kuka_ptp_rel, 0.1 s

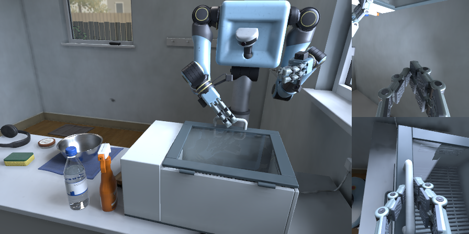R joints 18 -5 98 39 -99 98, 492 -56 254, 17 68 -71, 97 -1 22, 11. L joints 0 -7 133 37 -67 -33, 485 91 431, 79 -58 -20, 59 81 -1, 0. Torso joints 682. Camera 1276 -86 558, -91 -21 -36, -23 97 2

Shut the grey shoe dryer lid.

R: PTP_REL {A1 -0.11, A2 -0.04, A3 -0.10, A4 -0.18, A5 -0.02, A6 0.08}
R: GRIP(1.1)
L: PTP_REL {A1 -0.01, A2 -0.05, A3 0.02, A4 -0.03, A5 -0.03, A6 -0.03}
